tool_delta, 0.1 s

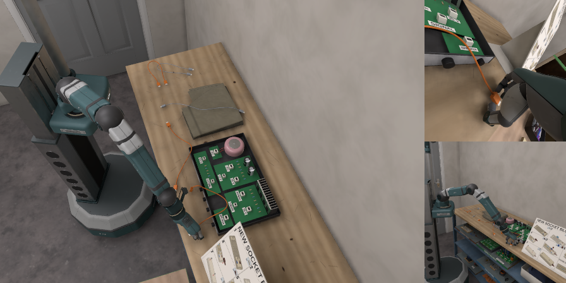R -83 1410 475, -2 100 -2, 73 0 -69, 17, tips 17 25 106, 17 69 108, 6 44 74. Base. Camera 1410, 0 83 55, 100 0 0

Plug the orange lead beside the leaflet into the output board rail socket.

R500500500500500500493t500505500i500495500m500500500 B500500500
